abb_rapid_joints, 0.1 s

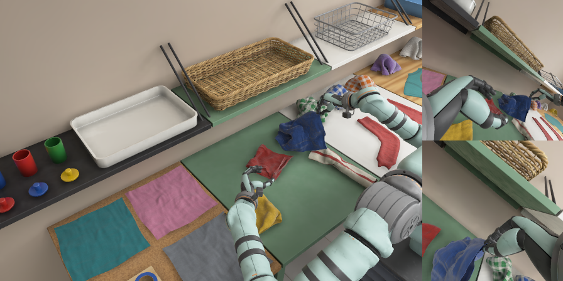R joints 29 27 -15 117 34 -82 60, 559 -172 193, 39 17 -90, 92 0 40, 0, tips 13 32 105, 18 40 105, 6 40 106. L joints 1 60 -10 114 142 -32 12, 425 223 208, -1 -99 -17, -100 1 0, 45, tips 13 -11 104, 18 -68 105, 3 -68 105. Torso joints 238. Base. Camera -147 796 1028, 64 -42 -65, -58 -81 -4
T_ROB_R: MoveAbsJ [28.6,27.2,-14.7,116.9,34.5,-82.3,60.0], vmax, fine, tool0;
T_ROB_R: g_MoveTo 0.0;
T_ROB_R: Set_thumb [12.7,31.7,105.4];
T_ROB_R: Set_index [17.5,40.2,104.7];
T_ROB_R: Set_middle [6.3,39.8,105.9];
T_ROB_L: MoveAbsJ [0.7,60.2,-9.8,113.8,142.2,-32.1,11.6], vmax, fine, tool0;
T_ROB_L: g_MoveTo 44.7;
T_ROB_L: Set_thumb [12.9,-10.8,104.2];
T_ROB_L: Set_index [17.8,-68.1,105.3];
T_ROB_L: Set_middle [3.2,-68.0,104.8];
Set_torso [237.7];
Set_base [0.0,0.0,0.0];

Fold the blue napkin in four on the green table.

T_ROB_R: MoveAbsJ [30.6,27.1,-11.9,121.3,42.9,-89.9,62.3], vmax, fine, tool0;
T_ROB_R: Set_thumb [15.2,55.1,95.3];
T_ROB_R: Set_index [16.5,28.5,99.0];
T_ROB_R: Set_middle [4.3,32.9,102.0];
T_ROB_L: MoveAbsJ [0.7,60.2,-9.9,113.8,142.2,-32.1,11.6], vmax, fine, tool0;
T_ROB_L: g_MoveTo 44.9;
T_ROB_L: Set_thumb [12.9,-10.7,104.2];
T_ROB_L: Set_index [17.7,-68.6,105.3];
T_ROB_L: Set_middle [3.3,-68.1,104.7];
Set_base [-0.1,0.0,0.0];
